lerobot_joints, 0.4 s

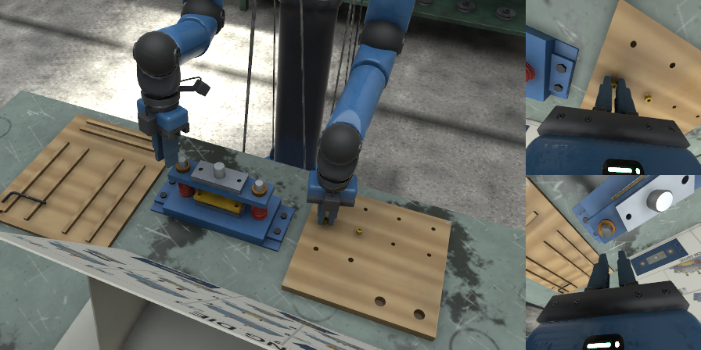R joints -4 11 105 -1 -106 33, 522 -189 154, 16 -1 -99, 48 88 7, 20. L joints -9 11 81 0 -92 15, 499 147 21, 0 0 -100, -11 99 0, 12. Torso joints 825. Base. Camera 1111 138 842, -64 -14 -75, -22 98 1
{"right_j1.pos": -4.3, "right_j2.pos": 10.8, "right_j3.pos": 105.0, "right_j4.pos": -1.5, "right_j5.pos": -106.4, "right_j6.pos": 32.6, "right_grip.pos": 21, "left_j1.pos": -9.2, "left_j2.pos": 10.8, "left_j3.pos": 81.2, "left_j4.pos": 0.2, "left_j5.pos": -91.8, "left_j6.pos": 15.5, "left_grip.pos": 13, "t1.pos": 824.9, "forward.pos": 0.0, "left.pos": 0.0, "turn_left.pos": 0.0}

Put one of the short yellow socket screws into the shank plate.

{"right_j1.pos": 6.4, "right_j2.pos": 10.2, "right_j3.pos": 100.4, "right_j4.pos": 0.5, "right_j5.pos": -98.3, "right_j6.pos": 39.0, "right_grip.pos": 21, "left_j1.pos": -9.2, "left_j2.pos": 10.9, "left_j3.pos": 81.1, "left_j4.pos": 0.2, "left_j5.pos": -91.7, "left_j6.pos": 15.5, "left_grip.pos": 0, "t1.pos": 824.8, "forward.pos": 0.1, "left.pos": 0.0, "turn_left.pos": 0.0}
